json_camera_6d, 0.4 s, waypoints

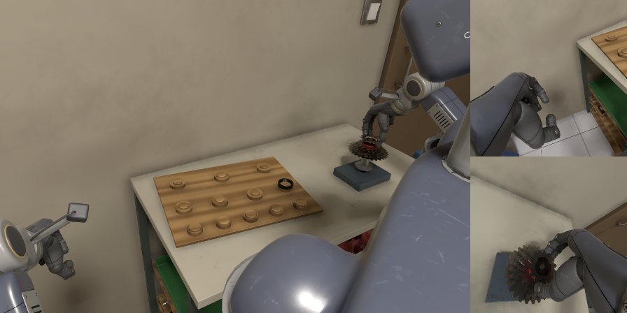R 414 -58 1037, -6 85 52, -13 -52 85, 52, tips 15 13 124, 23 81 125, 7 79 125, -10 43 56, -22 42 51. L -303 189 629, 17 69 70, 53 54 -66, 11, tips 17 -28 107, 18 -65 108, 6 -44 74, -10 -40 66, -21 -39 60. Base. Camera 1405, 4 -86 -51
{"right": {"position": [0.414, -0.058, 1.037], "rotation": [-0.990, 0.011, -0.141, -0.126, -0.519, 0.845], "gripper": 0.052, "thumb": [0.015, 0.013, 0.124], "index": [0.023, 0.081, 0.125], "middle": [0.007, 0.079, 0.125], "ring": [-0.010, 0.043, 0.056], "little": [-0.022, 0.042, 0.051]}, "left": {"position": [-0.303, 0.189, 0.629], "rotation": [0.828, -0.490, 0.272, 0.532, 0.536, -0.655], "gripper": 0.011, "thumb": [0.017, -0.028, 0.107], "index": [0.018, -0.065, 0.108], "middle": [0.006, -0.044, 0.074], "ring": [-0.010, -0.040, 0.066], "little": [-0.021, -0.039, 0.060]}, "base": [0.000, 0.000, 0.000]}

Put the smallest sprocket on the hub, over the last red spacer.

{"right": {"position": [0.413, -0.055, 1.038], "rotation": [-0.991, 0.007, -0.133, -0.117, -0.519, 0.847], "gripper": 0.037, "thumb": [0.016, 0.025, 0.123], "index": [0.022, 0.074, 0.125], "middle": [0.007, 0.075, 0.125], "ring": [-0.010, 0.043, 0.056], "little": [-0.022, 0.041, 0.052]}, "left": {"position": [-0.303, 0.189, 0.628], "rotation": [0.828, -0.491, 0.271, 0.532, 0.536, -0.655], "gripper": 0.011, "thumb": [0.017, -0.028, 0.107], "index": [0.018, -0.066, 0.108], "middle": [0.006, -0.044, 0.074], "ring": [-0.010, -0.040, 0.066], "little": [-0.021, -0.039, 0.060]}, "base": [0.000, 0.000, 0.000]}
